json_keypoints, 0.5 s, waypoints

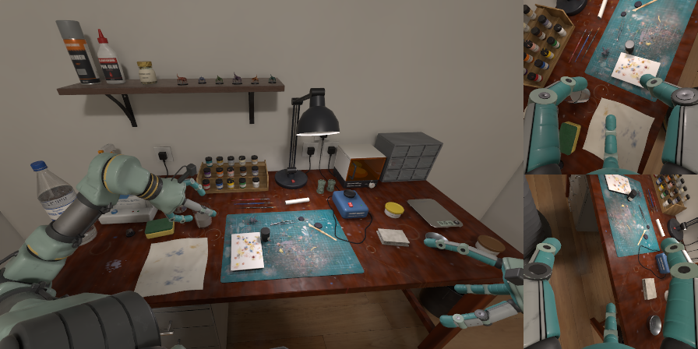R 543 -61 943, -3 75 -66, 98 14 11, 142, tips 0 -82 147, 71 41 147, -71 41 147. L 335 508 964, 65 -7 -76, 5 -99 14, 80, tips 0 54 147, 39 -23 147, -39 -22 147. Camera 92 60 1372, 64 56 -53, 65 -76 0
{"right": {"points": [547.3, -151.8, 1022.0, 463.5, -72.9, 934.0, 622.9, -49.8, 952.3], "thumb": [0.0, -81.8, 146.7], "index": [70.7, 40.8, 146.8], "middle": [-70.7, 40.8, 146.7]}, "left": {"points": [257.2, 516.7, 1054.7, 337.8, 458.6, 971.0, 332.8, 557.4, 957.1], "thumb": [0.0, 53.6, 147.0], "index": [39.1, -22.8, 146.9], "middle": [-39.1, -22.4, 146.9]}}

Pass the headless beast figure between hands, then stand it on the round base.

{"right": {"points": [547.1, -152.0, 1021.8, 463.4, -73.0, 933.9, 622.8, -50.0, 952.4]}, "left": {"points": [339.0, 511.7, 1045.6, 414.4, 472.7, 953.8, 395.5, 538.5, 937.3], "thumb": [0.0, 35.2, 147.0], "index": [27.7, -16.3, 147.0], "middle": [-28.6, -16.9, 146.9]}}
